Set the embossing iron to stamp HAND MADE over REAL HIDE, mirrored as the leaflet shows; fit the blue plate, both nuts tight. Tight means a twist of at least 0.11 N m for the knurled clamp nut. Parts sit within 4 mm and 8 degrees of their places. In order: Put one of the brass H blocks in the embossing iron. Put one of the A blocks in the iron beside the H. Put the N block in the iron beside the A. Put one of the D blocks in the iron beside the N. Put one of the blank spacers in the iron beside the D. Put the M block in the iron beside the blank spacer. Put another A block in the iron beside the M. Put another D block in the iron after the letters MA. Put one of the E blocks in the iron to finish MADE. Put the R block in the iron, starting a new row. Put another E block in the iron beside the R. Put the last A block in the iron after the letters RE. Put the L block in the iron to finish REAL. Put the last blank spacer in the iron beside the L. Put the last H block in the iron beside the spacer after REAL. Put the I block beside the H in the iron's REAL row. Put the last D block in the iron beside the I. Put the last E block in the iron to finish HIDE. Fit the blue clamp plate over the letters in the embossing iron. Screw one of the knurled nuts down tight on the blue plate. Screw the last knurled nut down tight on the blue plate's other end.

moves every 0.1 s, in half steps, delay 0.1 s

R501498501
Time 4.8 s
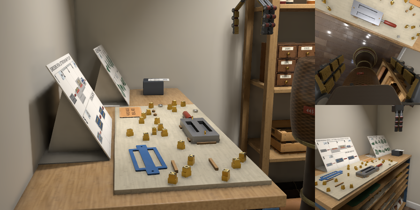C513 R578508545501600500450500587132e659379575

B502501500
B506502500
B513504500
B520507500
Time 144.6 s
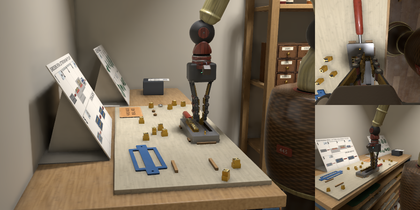C513 R536575535501600500599499512014e590416536

R503498500
hold
R503498500500500500514
R503496500500500500512
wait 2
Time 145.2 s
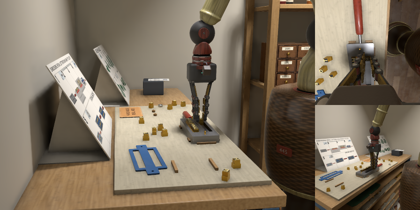C513 R536575535501600500599499512014e590417536

hold
hold
R500494503
R492474517500494500500
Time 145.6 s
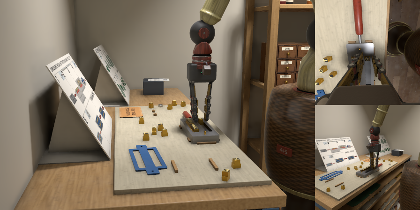C513 R536575535501600500599499512026e590417536

R480456539500486500500
R462458571499476501500
R450474598500468500500
R441488611501464499500
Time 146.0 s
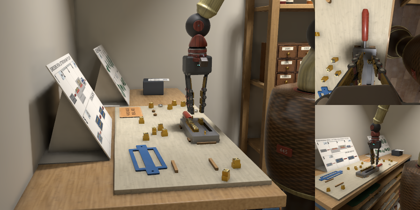C513 R531569543500600499598500522026e592415540

R440496613501462499500
R442500610501462501500
R442498610503464503500
R444496609503464503500
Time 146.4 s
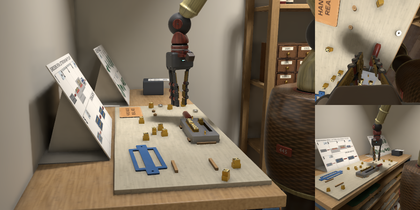C513 R518568566501600498588500547026e584419551

R444496609503462500500
R442496610503462500500
R442498610504462501500
R442502610503464503500
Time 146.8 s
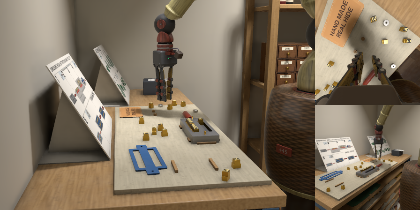C513 R505568589501600499572500569026e575426562

R445508604501464501500
R459518580501472501500
R475526551503482503500
R491518522
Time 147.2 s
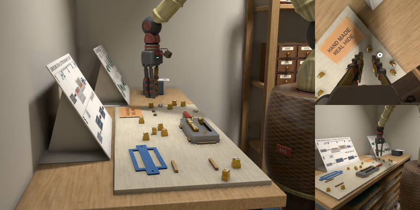C513 R493570610501600498554501584026e567436573

hold
R503496497501500501500
hold
R503500500
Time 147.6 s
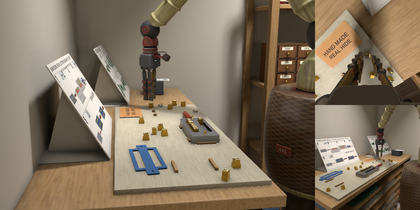C513 R491573612500600499550500586026e565439575

R503510500
R504522498500502500500
R504524496
R503516497501500501485
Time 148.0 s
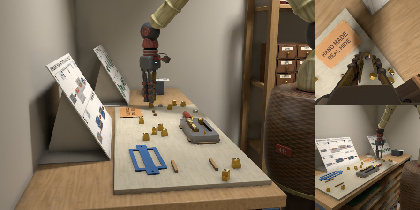C513 R492575612501600499551500586026e565440575

R504506498
R504500498500500500500
R503496500
hold
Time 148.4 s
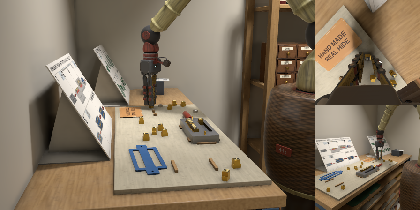C513 R492578612500600500551500586020e564441575

hold
R503496500500500500495
hold
R503492500
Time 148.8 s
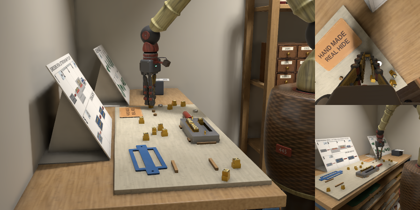C513 R492578612501600500551500586014e564442576

R501476499
R504458496501498501500
R512444481500488500500
R523444464500472500500
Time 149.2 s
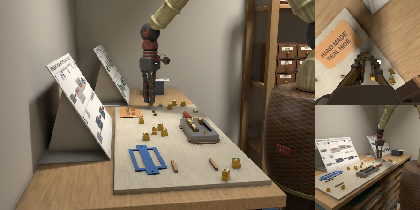C513 R492574612500600500551500586014e565439575

R534456436500450500500
R547474410499432499500
R554488397500424497500
R554494397499422499500
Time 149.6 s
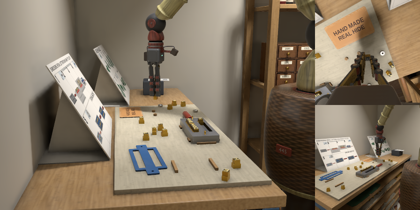C513 R498566600500600500520500598014e572429567

R555496399499422499500
R555496401499422499500
R554496400499420499500
R555498399499420499500
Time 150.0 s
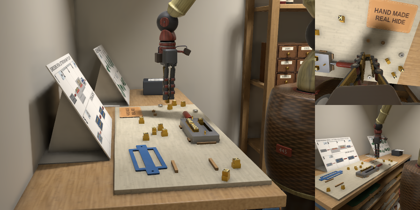C513 R510566579500600501464500593014e580422556

R555498399499422499500
R555498399497422500500
R554496400497422500500
R554496400499422499500
